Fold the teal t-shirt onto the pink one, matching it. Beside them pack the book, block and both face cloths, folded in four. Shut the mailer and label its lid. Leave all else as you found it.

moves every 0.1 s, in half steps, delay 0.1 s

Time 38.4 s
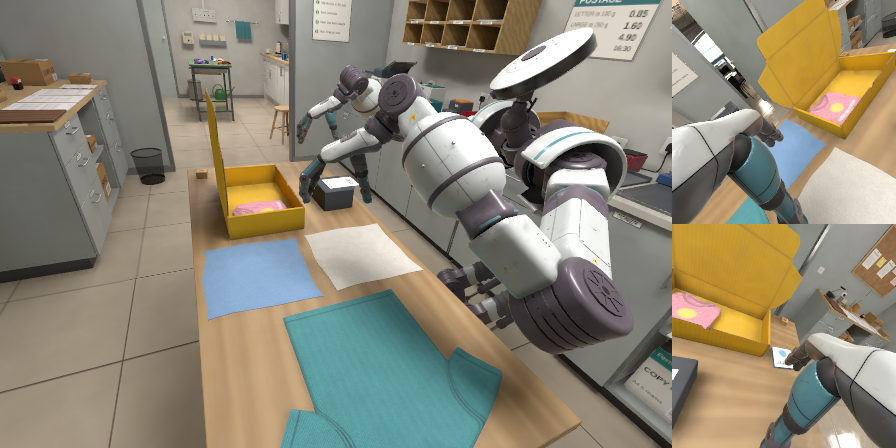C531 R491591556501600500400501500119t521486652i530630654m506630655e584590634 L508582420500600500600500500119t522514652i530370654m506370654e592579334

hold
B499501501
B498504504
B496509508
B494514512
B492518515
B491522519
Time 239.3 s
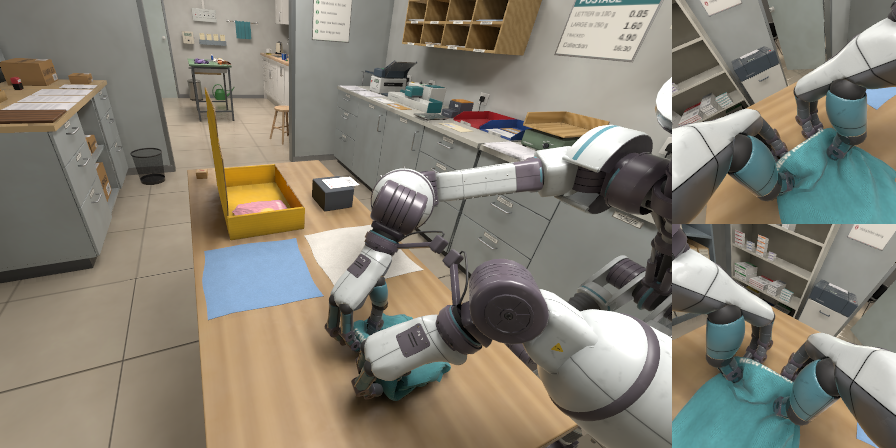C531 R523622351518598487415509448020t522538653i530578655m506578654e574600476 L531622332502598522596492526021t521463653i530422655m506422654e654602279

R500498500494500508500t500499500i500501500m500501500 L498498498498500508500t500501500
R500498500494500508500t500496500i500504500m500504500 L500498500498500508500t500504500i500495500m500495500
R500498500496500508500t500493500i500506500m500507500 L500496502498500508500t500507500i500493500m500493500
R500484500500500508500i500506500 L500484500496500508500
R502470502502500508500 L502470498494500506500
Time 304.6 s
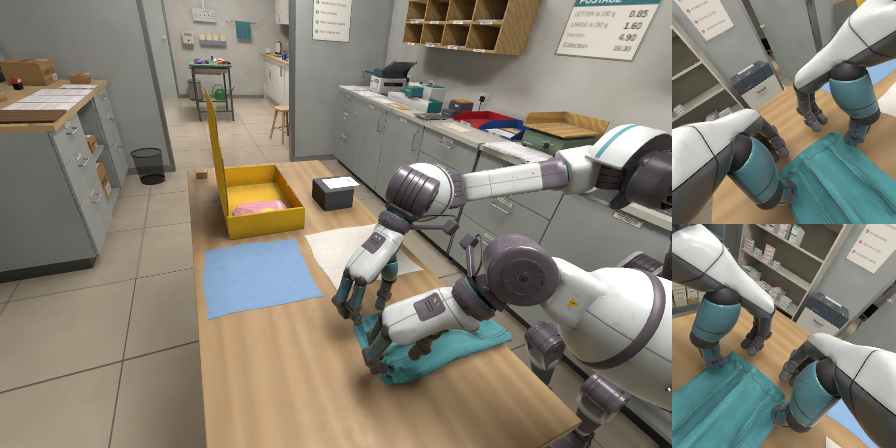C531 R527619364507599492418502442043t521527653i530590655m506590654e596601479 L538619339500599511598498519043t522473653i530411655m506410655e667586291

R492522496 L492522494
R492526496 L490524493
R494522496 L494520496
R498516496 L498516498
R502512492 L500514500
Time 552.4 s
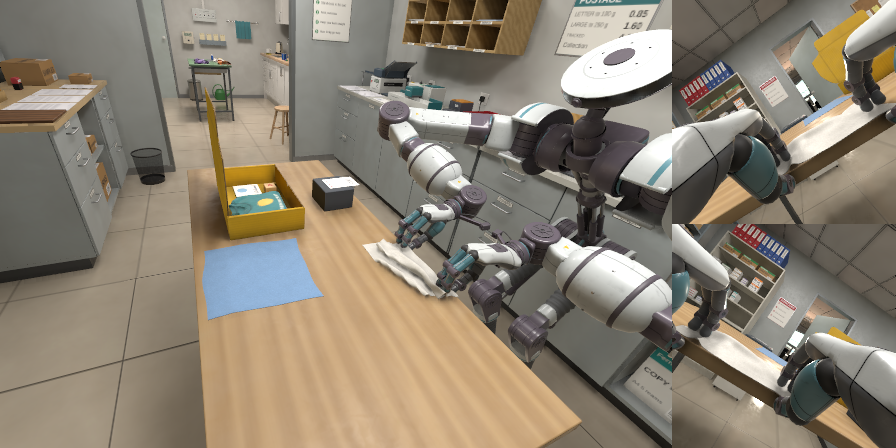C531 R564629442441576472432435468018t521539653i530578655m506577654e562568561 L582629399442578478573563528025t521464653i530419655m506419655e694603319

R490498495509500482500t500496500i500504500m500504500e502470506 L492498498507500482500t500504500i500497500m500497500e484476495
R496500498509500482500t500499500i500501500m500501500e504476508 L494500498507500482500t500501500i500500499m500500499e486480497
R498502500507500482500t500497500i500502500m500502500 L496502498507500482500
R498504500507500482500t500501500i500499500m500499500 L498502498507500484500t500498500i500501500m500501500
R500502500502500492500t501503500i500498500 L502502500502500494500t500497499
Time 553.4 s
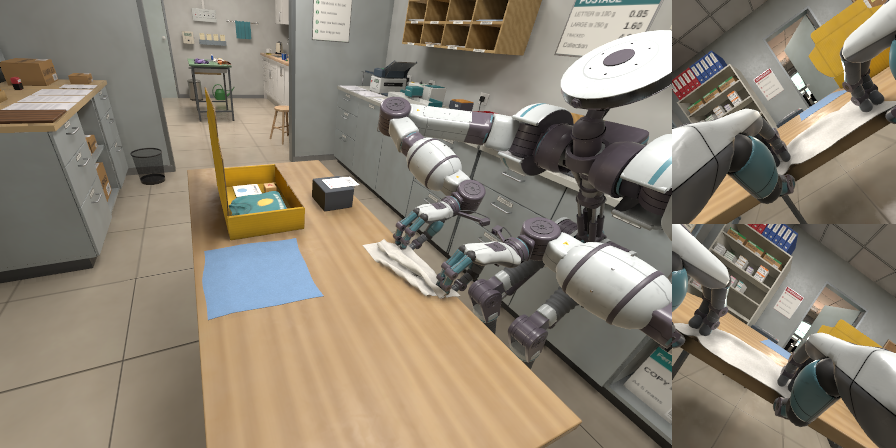C531 R564630442447581475427442465017t522540652i530577654m506578654e562564562 L582630399446582479576558529024t521465653i530421654m506419655e692601318

R508500502495500512500t499502501i500498501m500496501 L510504505495500514500t501486497i500507498m500505499e508510504
R508502502498500508500t500504500i500496500m500495500 L508502504497500510500t500498500i500502500m500502500
R506500502498500506500t500504500i500496500m500495500 L506500502498500506500t500498501i500503501m500504500
R506498502498500506500t501510497i500494498m500496498 L506498502498500506500t499500501m500505500
R506496502t502523491i500485494m501492496 L504498502t500497500i500505500
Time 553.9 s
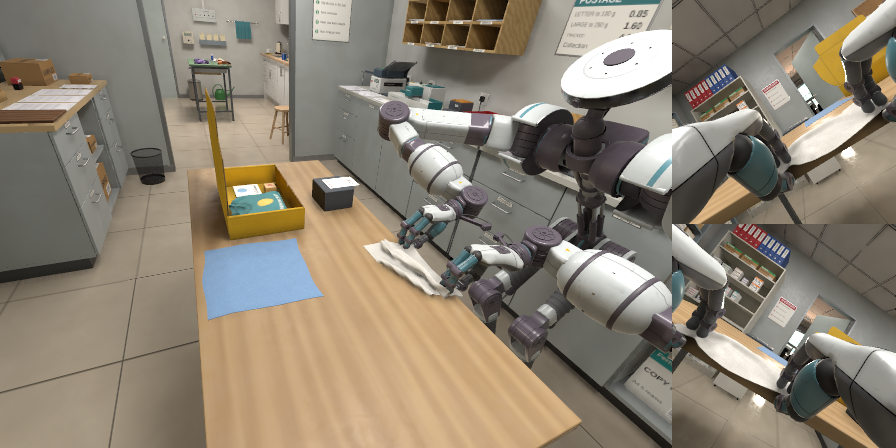C531 R566630442441576472431435468010t522543653i530573654m506573655e562568561 L584630400439576477571565527017t522460653i530424655m506421654e694604319

R506496502t504534485i499479491m501488495 L502498502500500500500t500496500i500506499m500505500
R504496502500500498500i499481492 L500498500t500496500i500507499m500505500
R502496502 Lt500496500i500506500m500505500
Rt505527487i500479491m500492496 Lt500496500i500505500m500506500
Rt505528487m500491496 Lt500496500i500507499m500506499
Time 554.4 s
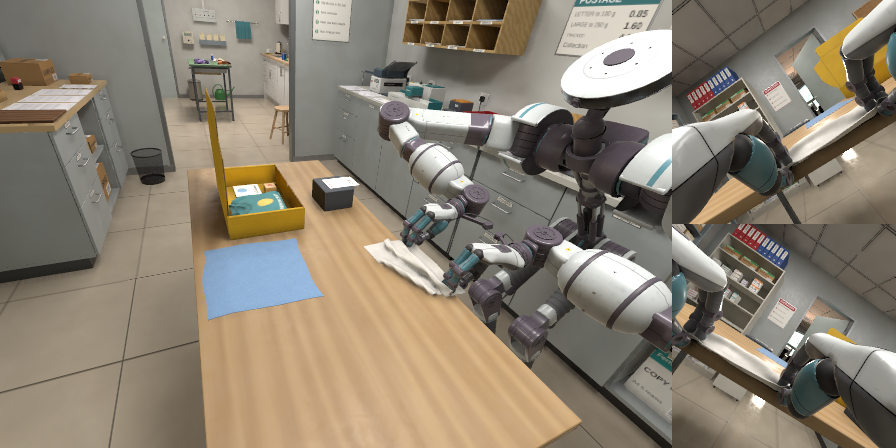C531 R567628443441575472432434468000t521553650i529569653m506567653e562568561 L584629400438575476570566527005t522455653i530431656m506428655e695605319

Ri500478491 Lt500495500i500503499m500507499
Rm501491496 Lt500494500m500502499
Rt505529486i501477490m501491496 Lt500493500
Rm501490496 Lt500491499
Lt501486495i499511496m501508497
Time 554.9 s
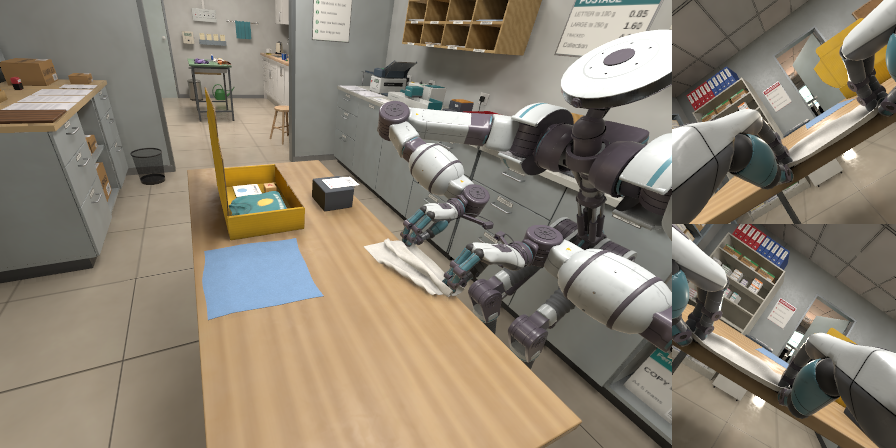C531 R567628443441575472432434468000t519553651i526569654m506565653e562568561 L585629400438575476570566527001t522451655i530431656m505429656e695604319

Lt500491497i499508498m501507498
Rt507530486 Li499509498
hold
Lt501491497
Rm500491495 Lm500506498
R500500498
R498494498502500498500i503476489 L498504498
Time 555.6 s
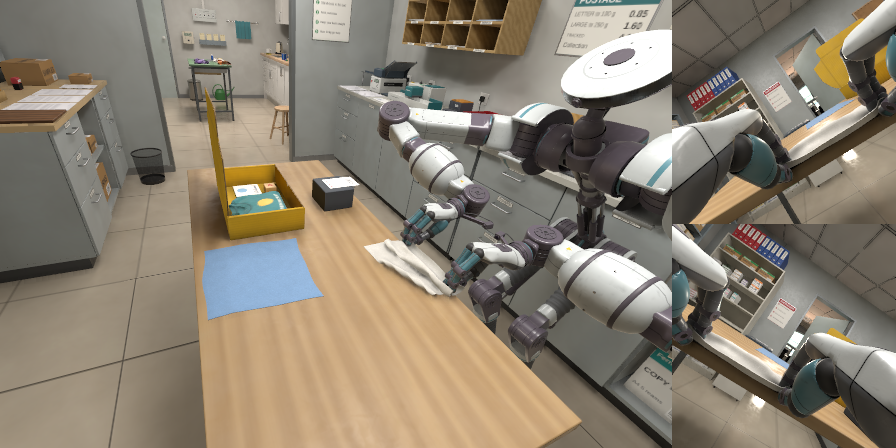C531 R567628443441575472432434468000t519553651i525569654m506565653e562568561 L585628400438575476570567527000t521451654i530433656m506431656e695604319

R498488500502500496500t507530485 L496502498500498496500
R498488500i500476489
Rt502530485i495477490
Rm501495498
Ri498476489
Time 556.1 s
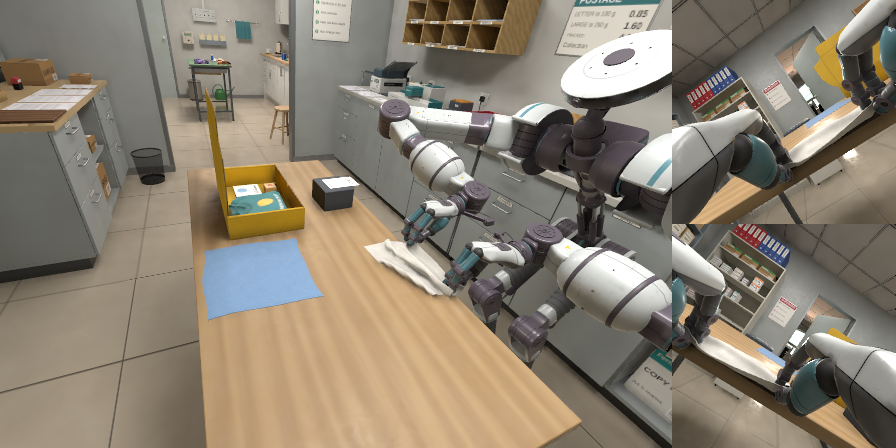C531 R567626443442577473431436467000t523554651i531568654m506561650e562566562 L584628400439575476570566527000t521451654i530433656m506432656e694604319

Rt505530485
hold
hold
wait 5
R494498498505500490500e502480502 L494498496505500490500
R490494495509502482500 L490492495509500480500
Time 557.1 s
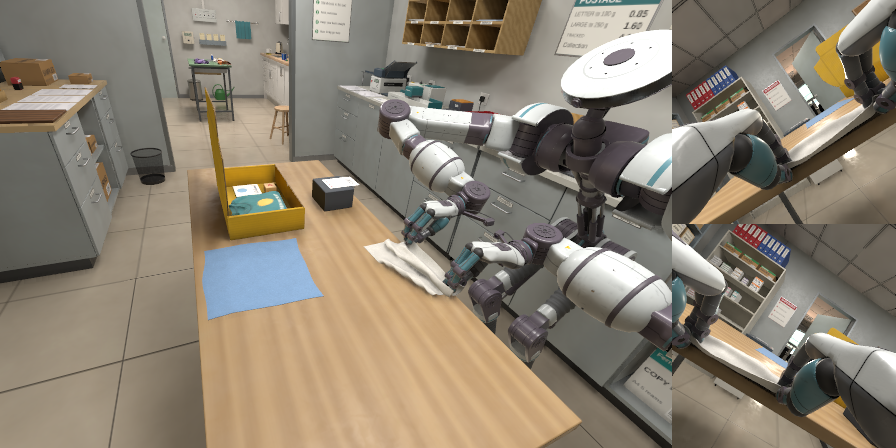C531 R567626443442577473431436467000t523554651i528569654m506561651e562566562 L584628400439575476570566527000t521451654i530434656m506432656e694604319

R488490493511502479500 L490484493511500477500t501490497
R488488495509500478500 L490478493511500477500t501489497
R488478495507498480500e507462516 L488472495509500480500t501489497i500508497m500502499e480460493
R488470495507500484500e505458514 L488466495507500484500t501488497
R486462495507500486500e507460512 L488458493505500484500t501487496i500509497m500503499
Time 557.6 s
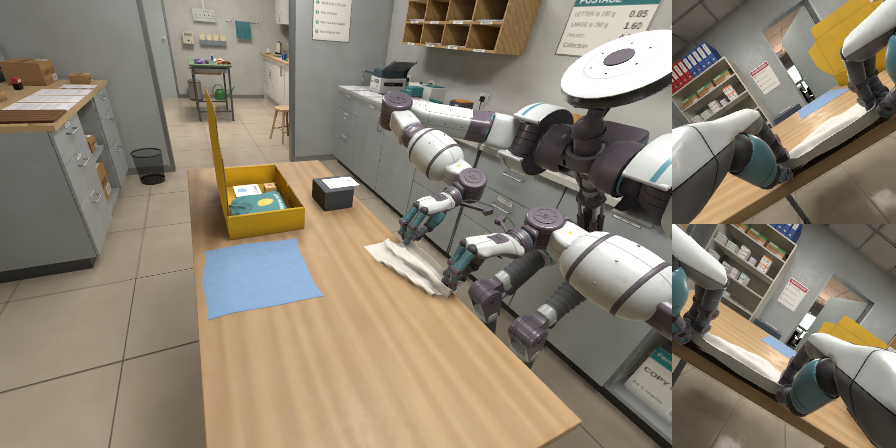C531 R565624442456588479421452463000t523554651i528569654m506561651e563558564 L583624399454587483581549532000t521450654i530433656m506436654e690596318

R484456495507500486500e509458515 L486456491507502484500t501486495i499510496e486478499
R482452495507500486500e511456515 L482454491507500484500t501486495i499511496m500503498e482466495
R482450495507500486500e511458513 L484454491505500486500t501485495i499512496m500503498e478456497
R482450495505500488500e512460509 L484448493505500490500t502484494
R484450495502500492500 L484450493504500492500t502483494i499513495m501504498
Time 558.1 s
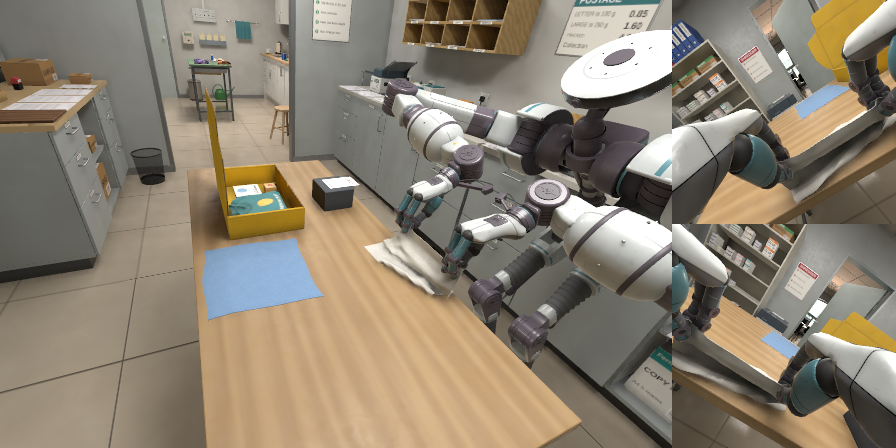C531 R561613441468594486415465460000t523554651i528569655m506561651e566547567 L579613397467594487587535534000t521449654i530433656m505437654e685587317

R484450493502500494500 L484452491502500492500t502482494i499514495e486468499
R482450493502500494500 L483450489502500494500t502481493
R482450493502500494500 L484450491502500494500t502480493i499515494m500504498
R482452493504500492500 L484450491502500494500t502479492
R482450493504500492500 L482450491502500494500t502478492i500516494m500505498
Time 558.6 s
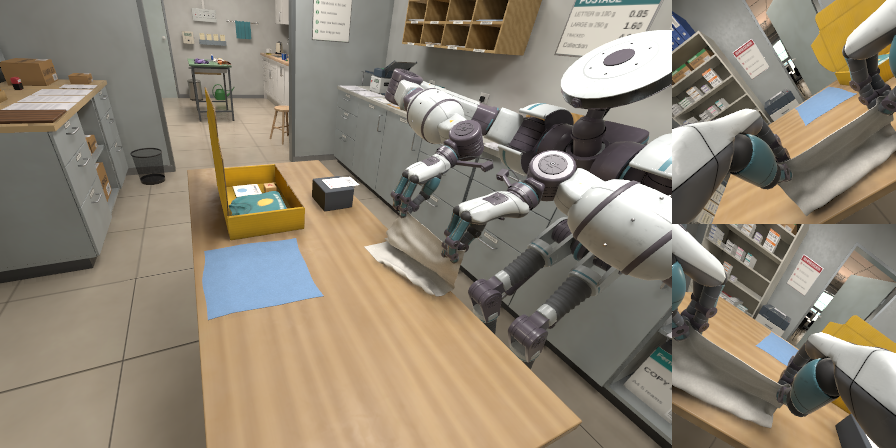C531 R557599439474596488413472460000t523554651i528569655m506561651e568538569 L575600395473596490589528535000t521450654i530433656m506437654e680579317

R482450493502500494500e508472500 L482450491502500494500t503477492e484468503
R482448495502500496500e508472500 L484450493502500494500t503477491i499517493
R484448495502500496500e508472500 L486448493502500496500t502475490i498518492m501505497
R486452495502500496500e506478498 L486450491500500496500i498519492
R484450493502500496500e506478498 L486450491500500496500t502474490m501506497
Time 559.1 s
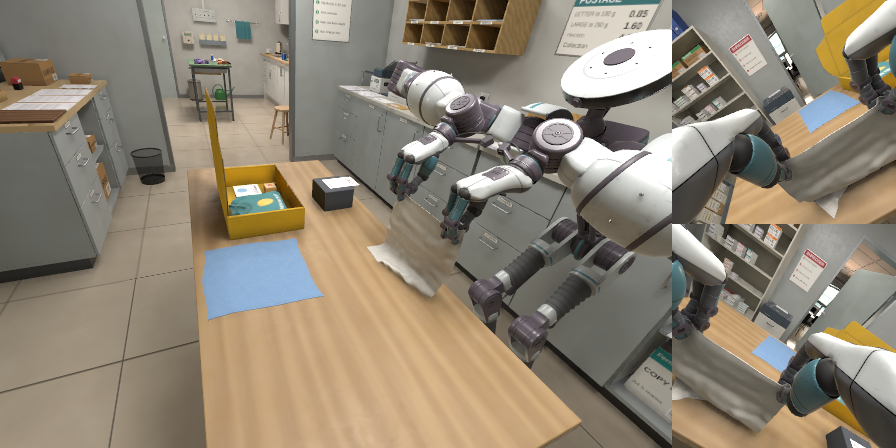C531 R552586437480597491412478459000t523554651i528569655m506561651e570531568 L571586393479597493591523535000t522449654i531433656m506438654e675571318

R482448495502500496500e508474498 L484448493502500496500t502473489i497520492
R484448495502500496500e506478498 L484450493502500496500
R484448495500500496500e500494494 L486448493502500496500t502472488i497522491
R486452495500500496500e494508492 L488452493502500496500t502471487m500507496
R490472497e494510494 L492470496500500498500t502470487
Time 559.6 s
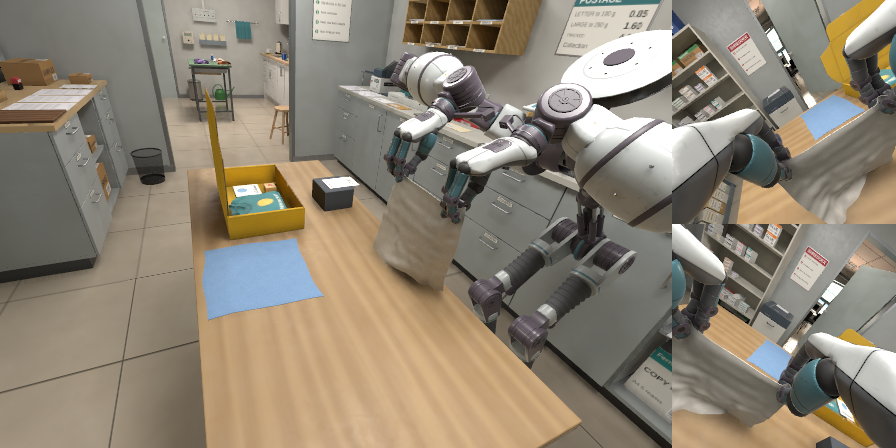C531 R548572436484598492411482458000t523554651i528569655m506561651e571526567 L567572391483598494592518535000t523448654i533433656m506438654e671564320

Re496508498 Lt501470487
L500500498t501469486i491521491m501506497
Lt501468486
Lt502468485i493523489
L500500500t503467484i496525488m500507496
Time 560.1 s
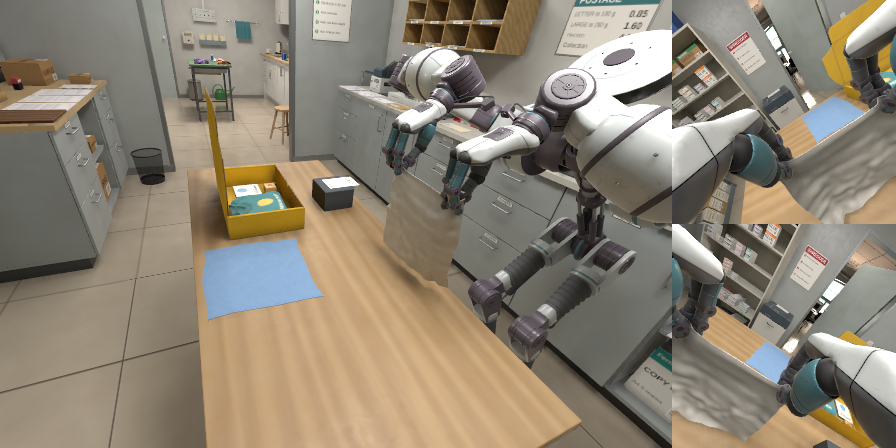C531 R547568435485599492411483458000t523554651i528569655m506561651e570528566 L566568390484598494592517535000t522447653i533433656m506440653e669562321

Li497527488
Lt504466483i499528487m501508496
Lt504465483
Li497529487
Lt504464482
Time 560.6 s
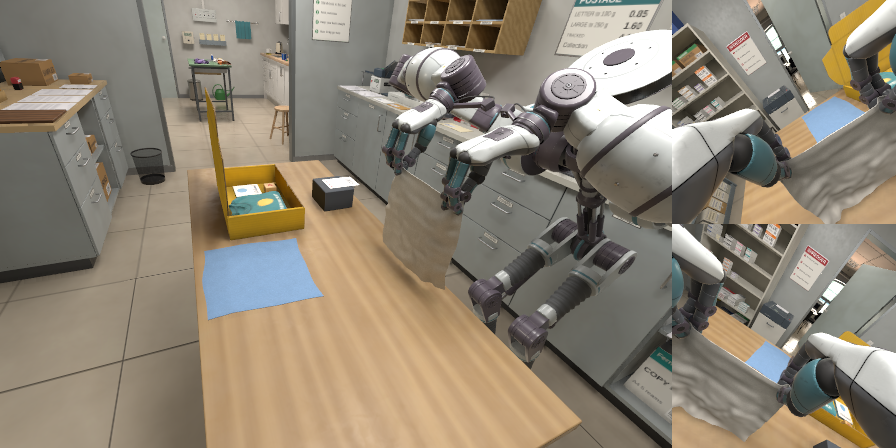C531 R547568435485599492411483458000t523554651i528569655m506561651e570528567 L566568390483598494592518535000t522446653i531432656m506439653e669562321

Lt504463481i497530486m501509495
Lt504462481
hold
hold
hold
